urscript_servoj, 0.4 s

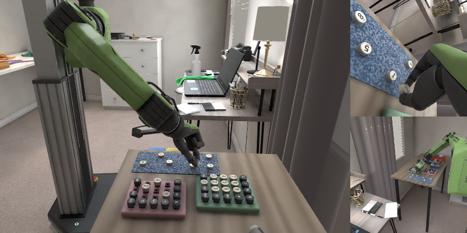R joints -46 100 79 35 33, 443 -525 50, 43 -20 -88, 40 92 -1, 6, tips 15 33 124, 15 62 126, 7 45 63, -10 43 56. Torso joints 617. Base. Camera 336 -1141 434, 7 93 -37, 100 -7 1
servoj([-0.8098, 1.7399, 1.3738, 0.6084, 0.5747])
rq_move(239)
set_thumb([0.015, 0.033, 0.124])
set_index([0.015, 0.062, 0.126])
set_middle([0.007, 0.045, 0.063])
set_ring([-0.010, 0.043, 0.056])
set_torso([0.617])
set_base([0.000, 0.000, 0.0000])

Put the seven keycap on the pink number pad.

servoj([-0.9512, 1.8143, 0.9585, 1.2787, 0.3060])
rq_move(255)
set_thumb([0.016, 0.043, 0.121])
set_index([0.017, 0.052, 0.122])
set_middle([0.006, 0.045, 0.064])
set_base([0.000, 0.000, 0.0002])
